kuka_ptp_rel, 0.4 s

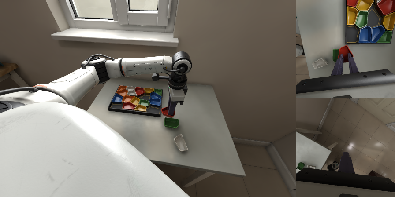R joints 130 60 -113 101 -69 98 75, 430 -330 262, 1 0 -100, -59 -81 0, 0. L joints 70 40 -71 99 -104 98 5, 470 190 68, 0 0 -100, 78 63 0, 19. Torso joints 326. Base. Head 40 46. Camera 132 52 516, 53 45 -72, 64 -77 0

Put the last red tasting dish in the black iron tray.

L: PTP_REL {A1 -1.41, A2 11.71, A3 2.68, A4 -4.95, A5 1.72, A6 -2.55, A7 -8.67}
L: GRIP(20.0)
